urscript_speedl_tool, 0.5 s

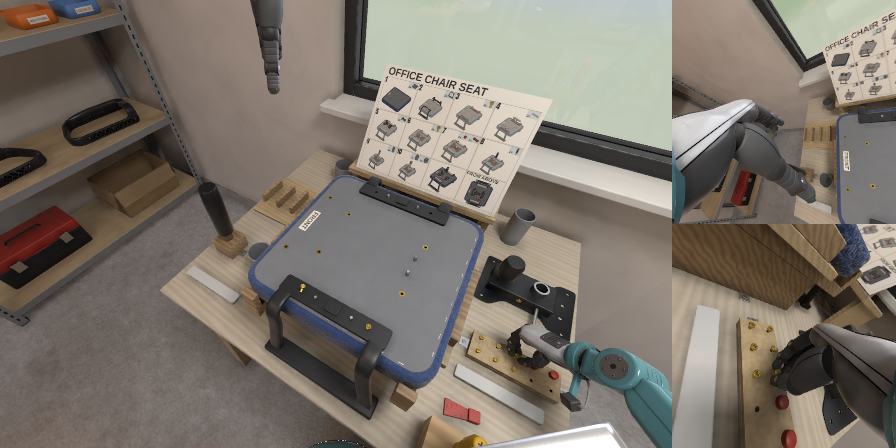R 425 710 225, 0 100 0, -32 0 95, 4, tips 15 36 124, 24 56 125, 6 53 125. L -87 156 433, 0 100 0, 14 0 -99, 96, tips 15 12 123, 21 -106 124, 4 -106 125. Base. Camera 746, 0 75 67, 100 0 0

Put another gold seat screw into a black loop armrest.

speedl(in_tool([-0.001, -0.001, -0.012, 0.00, 0.00, 0.00]), a=5) # right
rq_move(255) # right
set_thumb([0.000, 0.004, 0.000]) # right
set_index([-0.001, -0.003, 0.001]) # right
set_middle([0.001, -0.004, 0.001]) # right
speedl(in_tool([0.000, 0.000, 0.000, 0.00, 0.00, 0.00]), a=5) # left
rq_move(0) # left
set_thumb([0.000, 0.000, 0.000]) # left
set_index([0.000, 0.000, 0.000]) # left
set_middle([0.000, 0.000, 0.000]) # left
set_base([0.000, 0.000, 0.000])
